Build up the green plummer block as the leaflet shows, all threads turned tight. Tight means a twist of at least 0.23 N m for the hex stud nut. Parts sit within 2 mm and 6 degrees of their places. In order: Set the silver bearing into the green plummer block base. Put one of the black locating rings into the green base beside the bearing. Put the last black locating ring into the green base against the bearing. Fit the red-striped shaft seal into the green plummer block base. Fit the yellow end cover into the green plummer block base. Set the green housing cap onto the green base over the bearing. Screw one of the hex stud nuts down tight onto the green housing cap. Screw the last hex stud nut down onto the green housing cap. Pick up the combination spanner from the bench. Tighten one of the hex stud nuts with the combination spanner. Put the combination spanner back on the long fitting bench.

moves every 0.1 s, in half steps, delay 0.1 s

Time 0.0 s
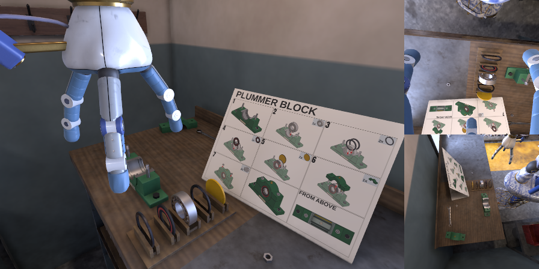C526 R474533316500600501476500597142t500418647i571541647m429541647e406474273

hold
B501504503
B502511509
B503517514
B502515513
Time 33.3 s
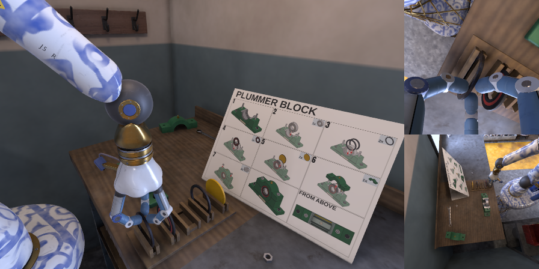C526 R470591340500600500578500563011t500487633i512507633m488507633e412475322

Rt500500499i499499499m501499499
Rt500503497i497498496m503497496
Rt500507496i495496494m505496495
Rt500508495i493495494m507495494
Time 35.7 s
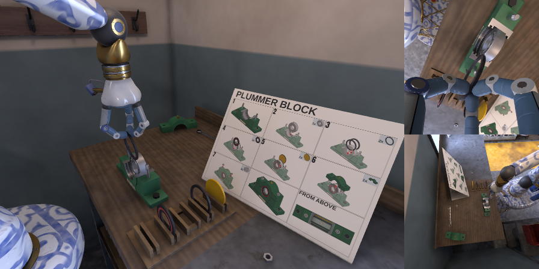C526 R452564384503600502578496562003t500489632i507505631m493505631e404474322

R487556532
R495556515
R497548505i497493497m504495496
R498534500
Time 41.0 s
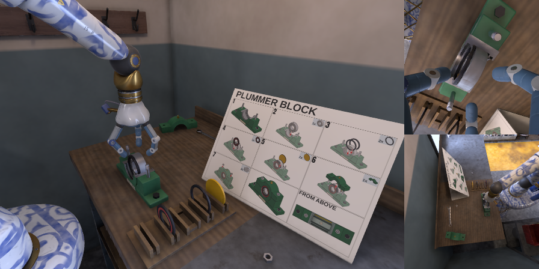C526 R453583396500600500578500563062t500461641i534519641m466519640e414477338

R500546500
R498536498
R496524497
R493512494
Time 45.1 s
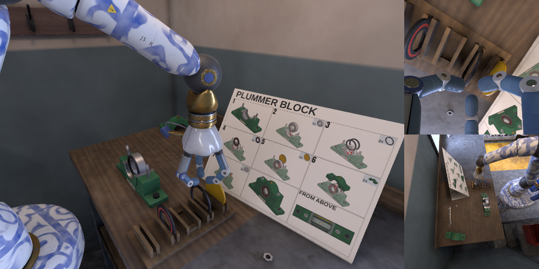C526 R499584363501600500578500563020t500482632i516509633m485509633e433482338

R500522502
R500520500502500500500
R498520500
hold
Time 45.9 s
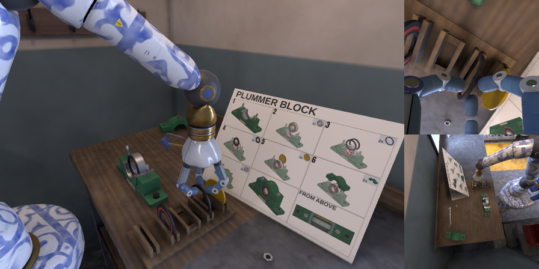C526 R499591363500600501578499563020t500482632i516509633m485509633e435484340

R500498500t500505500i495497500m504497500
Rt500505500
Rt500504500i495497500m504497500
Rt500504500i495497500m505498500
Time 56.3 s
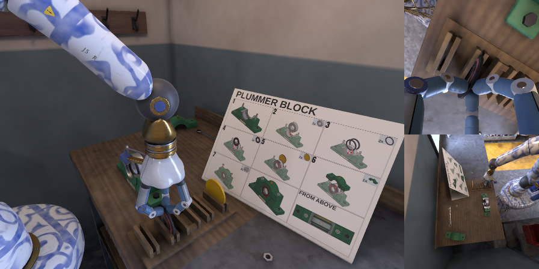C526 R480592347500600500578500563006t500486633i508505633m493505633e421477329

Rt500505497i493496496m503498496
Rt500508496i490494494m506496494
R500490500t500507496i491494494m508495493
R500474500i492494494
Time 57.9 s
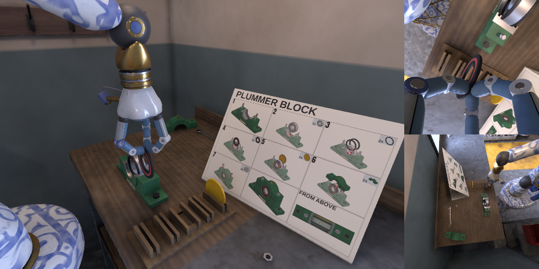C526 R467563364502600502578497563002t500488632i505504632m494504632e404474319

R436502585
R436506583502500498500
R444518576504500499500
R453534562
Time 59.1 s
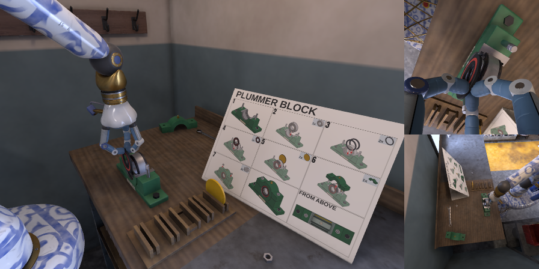C526 R446580391504600504578495562002t500488632i505504632m494504632e409475330

R504504501502500498500
R505508503
R507510506
R507510507
hold
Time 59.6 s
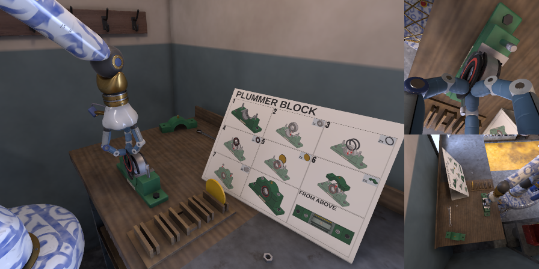C526 R447582392505600505578494562002t500488632i505504632m494504632e410475331

R500502500
R500504498
R500508500500498500500
R500510500
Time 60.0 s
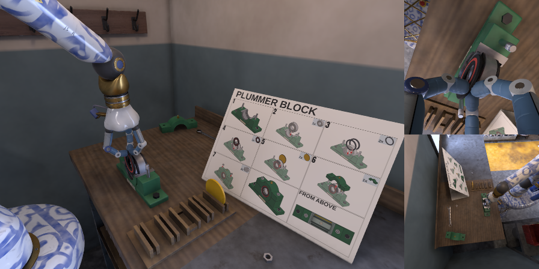C526 R448583392505600505578493562002t500488632i505504632m494504632e410476332

R500508500
R500504500
R500502500
hold
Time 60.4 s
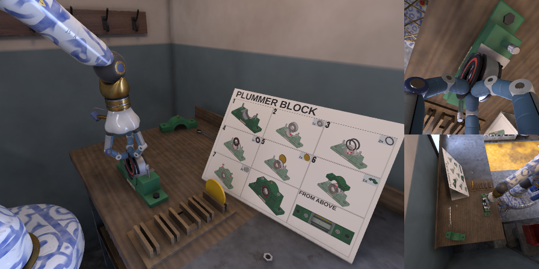C526 R448585393505600505577493563002t500488632i505504632m494504632e411476332

hold
Rt500505497i494495495m506496495
Rt500502499i498498498m502499498
Rt500499500i501500500m499500500
Rt500498500i501501500m499501500
Rt500498500i502501500m498501500
Rt500498500i502501500
Rt500497500i503501500m497501500
Rt500498500m498501500
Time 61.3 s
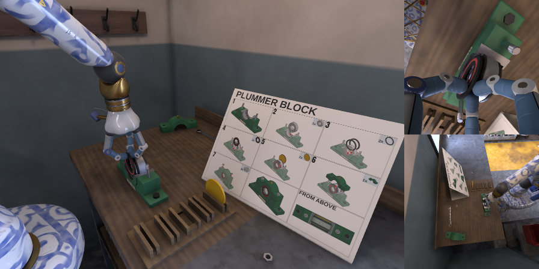C526 R448585393505600505577493563008t500485632i508506632m491506632e411476332

Rt500501500i504502500m496502500
Rt500501500i504501500
hold
hold
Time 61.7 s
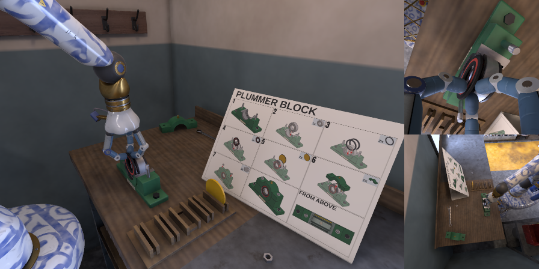C526 R448585393505600505577493563014t500485632i512507632m487508632e411476332

hold
R500492500
R500486500
R500484500
R500486500
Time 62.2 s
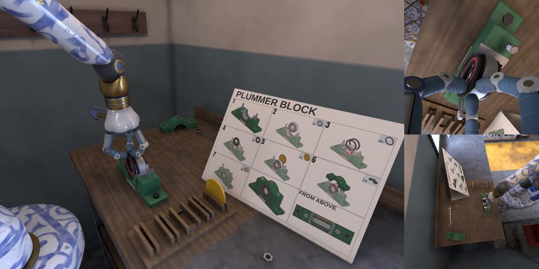C526 R448583393505600505577493563015t500485632i513507632m487508632e410476332

hold
R500496500
hold
hold
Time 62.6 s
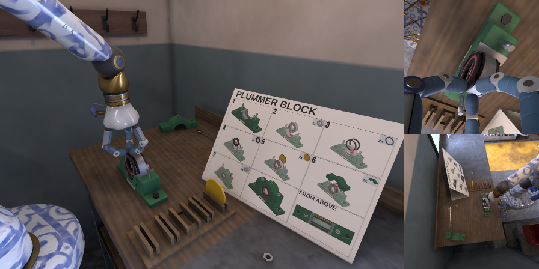C526 R448581392505600505577493563015t500485632i513507632m487508632e410475331

R499502496498500502500t500503500i498499500m502498500
R495502493495500505500t500505500i496498500m504497500
R495504493494500507500t500505500
R497506495497500505500t500504500i496498500m504498500
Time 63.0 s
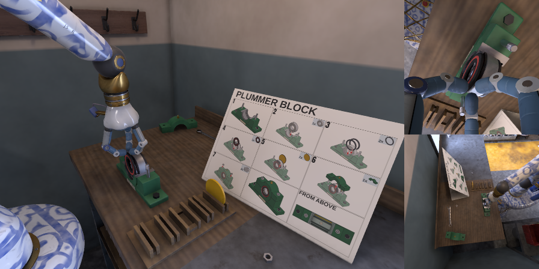C526 R447582392503600503577496563010t500487632i511507632m488507633e410476331

R498510498t500504500i496498500m504498500
R498512500t500504500i496498500m504498500
R498514500t500505500i496498500m504498500
R500514500t500501499i499499499m501499499
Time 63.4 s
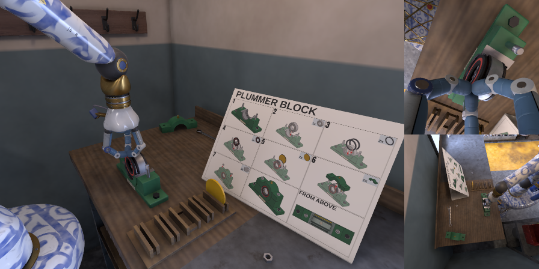C526 R447584391500600502578499563000t500492633i507504632m493504633e411476333

R500514500t500503498i497498498m504498498
R500514500i496497497m504497497
hold
Rm504498498
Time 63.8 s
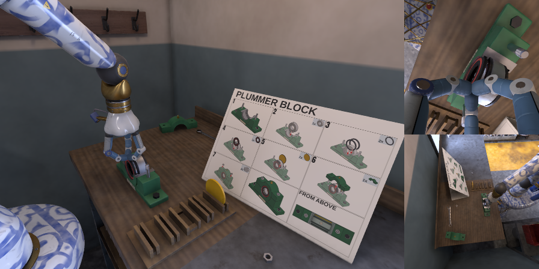C526 R447586391501600502577498563000t500493633i507504632m493504632e412476334

hold
hold
R500488498t500502499i497499499m503499499
R507472497t500497499i502501500m498502500
R533464490t500491500i507504500m493504500
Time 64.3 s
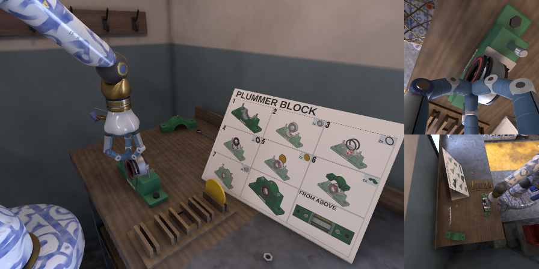C526 R447584391501600502577499563000t500493633i507504633m493504633e412476333

R561468482t500490501i508505500m492505500
R581480474t500493500
R594490468498500500500i504502500
R602498468
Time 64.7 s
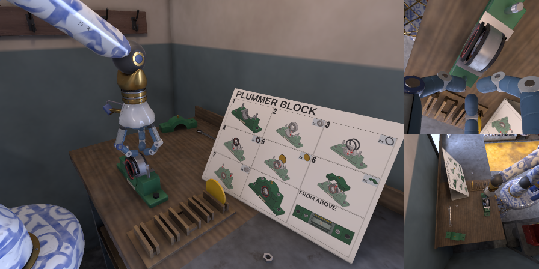C526 R461579386500600502577499563018t500483633i514509632m485508633e413476332

R602500468
R605500466
R605500464
R603502466
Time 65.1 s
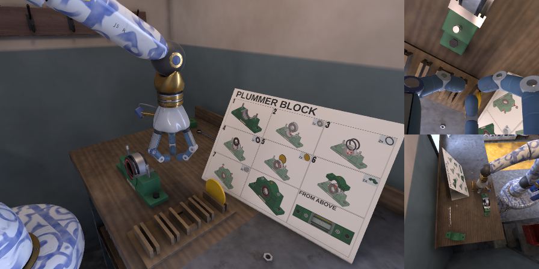C526 R484578379500600501577499563020t500482632i516509632m485509633e423479336

R600502469498502500500
R591506472
R581514474
R548524483
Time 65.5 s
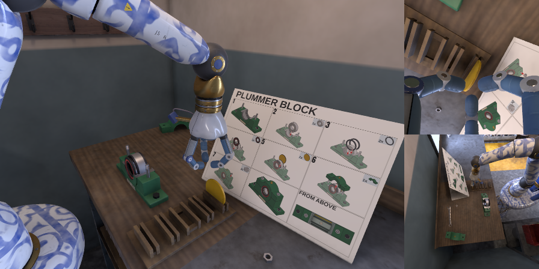C526 R505579372499600500578500563020t500482632i516509632m485509633e436484340

R522528492
R506518499
hold
hold
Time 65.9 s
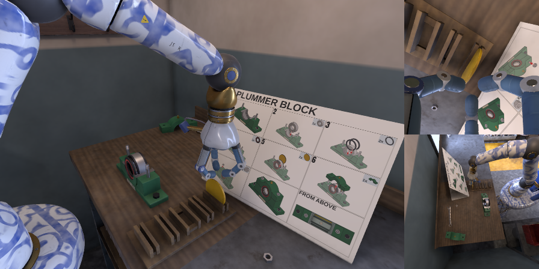C526 R510584371500600500578500563020t500482632i516509632m485509633e442488341

hold
R500500500
R500502500
R498510502
R497520504
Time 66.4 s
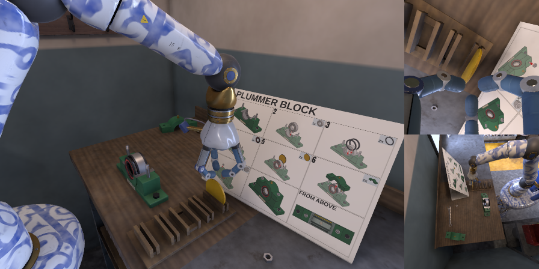C526 R510584371500600500578500563020t500482632i516509632m485509633e442488341

R497524504500498500500
R498524502
R498522500
R500520500
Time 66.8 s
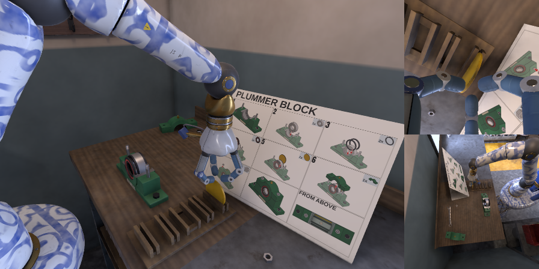C526 R509589371500600500577500563020t500482632i516509632m485509633e443489342

R500512500
hold
hold
Rt500503500i498499500m503498500
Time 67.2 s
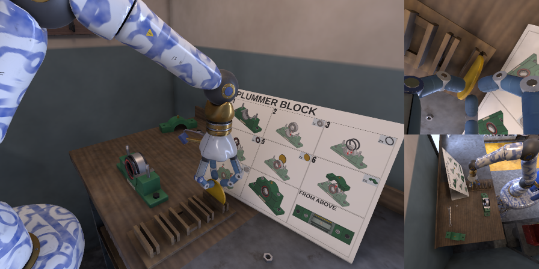C526 R509592371500600500577500563020t500482632i516509632m485509633e444490343

Rt500505500i496498500m504497500
Rt500505500m504497500
Rt500504500i496498500m505497500
Rt500504500i496498500m505498500
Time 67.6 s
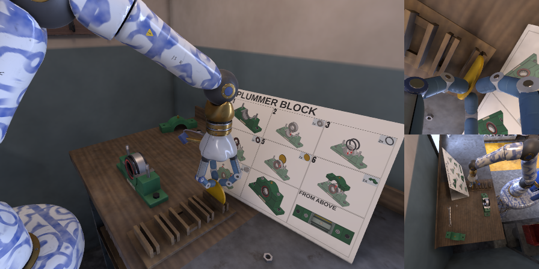C526 R509592371500600500577500563011t500487633i512507632m488506633e444490343

Rt500499500i496498500m501500500
Rt500501499i499499499m502498498
Rt500504497i497497496m505496495
Rt500507496i494496494m508495494
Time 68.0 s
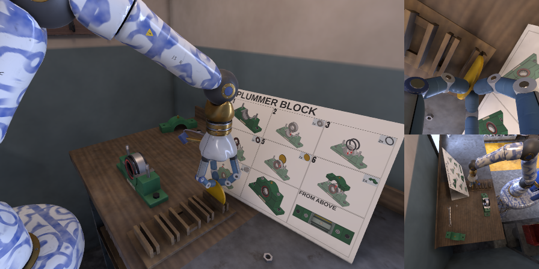C526 R509592371500600500577500563007t500488633i509506632m491506633e444490343

Ri493496495m507495494
R500496500t500507496i494496496
R500482500i495495496m505494496
R500468500
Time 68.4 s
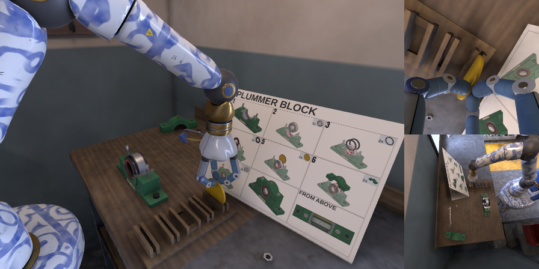C526 R509591371500600500577500563003t500489632i507506630m494506631e444489343

R500456500
R500448500
R498444502
R493444503500500500500
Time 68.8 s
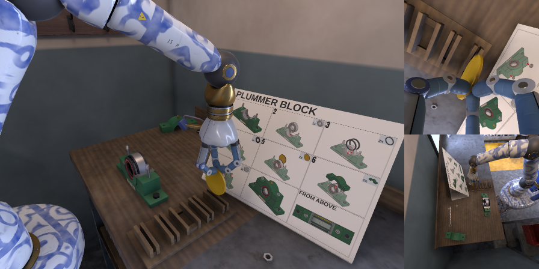C526 R509581371500600500577500563003t500489632i507506630m494505631e441487341

R486440507
R475440513502500498500
R458446524
R442456535
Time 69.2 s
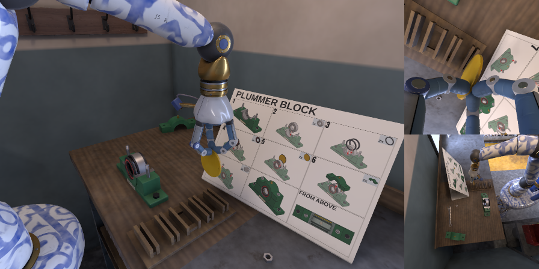C526 R505568374501600502577498563003t500489632i507506630m494505631e435484339

R425472546500500500500
R416488552502500498500t500507495m504493496
R412496554
R409498555502500498500
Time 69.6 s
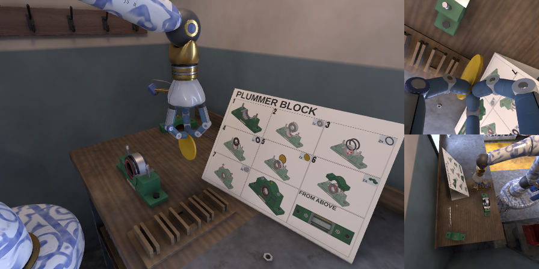C526 R488563384503600503577496563003t500489632i507506630m494505631e425479337

R409500555
R412504552502500500500
R421514549502500500500
R432526543502500498500
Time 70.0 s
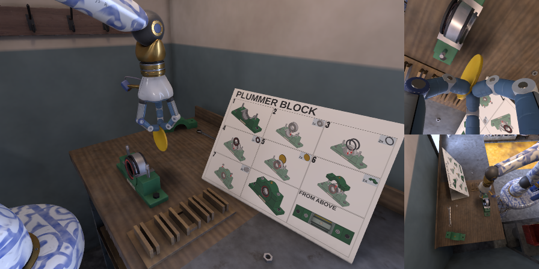C526 R469564396504600504577495563003t500489632i507506630m494505631e416477335

R451540529
R470550516
R486548507m503493497
R496538501
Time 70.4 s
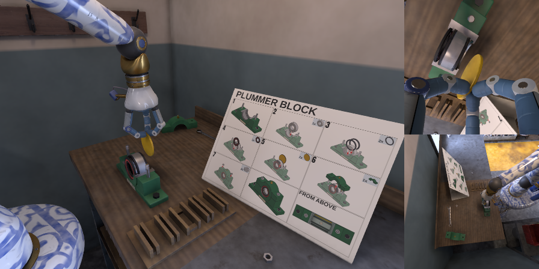C526 R459574401505600504577494563003t500489632i507506630m494505631e415477337

R500520498
hold
R500500500
hold
hold
